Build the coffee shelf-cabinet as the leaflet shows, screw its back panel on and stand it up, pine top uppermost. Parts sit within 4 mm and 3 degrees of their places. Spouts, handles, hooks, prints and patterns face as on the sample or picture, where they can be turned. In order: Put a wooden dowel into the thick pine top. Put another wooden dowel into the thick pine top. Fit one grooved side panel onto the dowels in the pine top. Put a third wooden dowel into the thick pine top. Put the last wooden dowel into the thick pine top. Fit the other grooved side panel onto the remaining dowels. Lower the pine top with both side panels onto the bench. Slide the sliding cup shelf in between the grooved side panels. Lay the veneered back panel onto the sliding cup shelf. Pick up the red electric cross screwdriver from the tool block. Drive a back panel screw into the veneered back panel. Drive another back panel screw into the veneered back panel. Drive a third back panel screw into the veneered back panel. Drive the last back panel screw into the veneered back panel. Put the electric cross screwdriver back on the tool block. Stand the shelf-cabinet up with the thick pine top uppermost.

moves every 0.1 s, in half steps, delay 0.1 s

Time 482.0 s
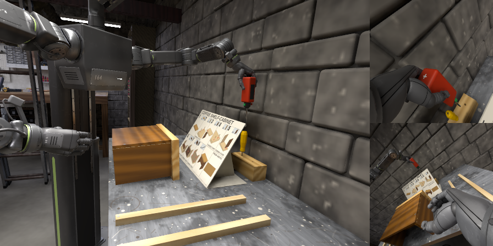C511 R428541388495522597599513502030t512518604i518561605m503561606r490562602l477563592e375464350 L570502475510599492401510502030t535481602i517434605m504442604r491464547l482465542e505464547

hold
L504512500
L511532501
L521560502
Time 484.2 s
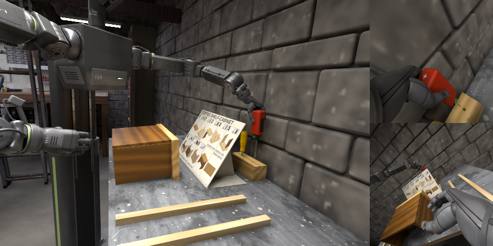C511 R428541387495522597599513502030t512518604i518561605m503561606r490562602l477563592e375464350 L584537474510599492401510502030t535481602i517434605m504442604r491464547l482465542e509479536

hold
L497510501498496504500
L498524499499492506500
L496530498499492506500
L498526499
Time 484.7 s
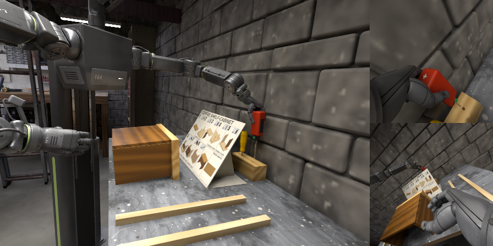C511 R428541387495522597599513502030t512518604i518561605m503561606r490562602l477563592e375464350 L584539474508599491400508500030t535481602i517434605m504442604r491464547l482465542e509480535

L497516501
hold
L496498503498500499500
hold
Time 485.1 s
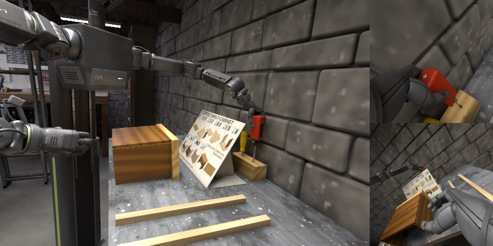C511 R428541387495522597599513502030t512518604i518561605m503561606r490562602l477563592e375464350 L584543474507599491400506498030t535481602i517434605m504442604r491464547l482465542e509482533

hold
hold
L498514504
L498530504
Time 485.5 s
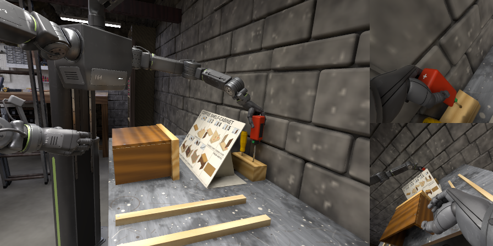C511 R428541387495522597599513502030t512518604i518561605m503561606r490562602l477563592e375464350 L584543474507599491400507498030t535481602i517434605m504442604r491464547l482465542e509482533

L496548503
L497552501
L497548501
L497538501
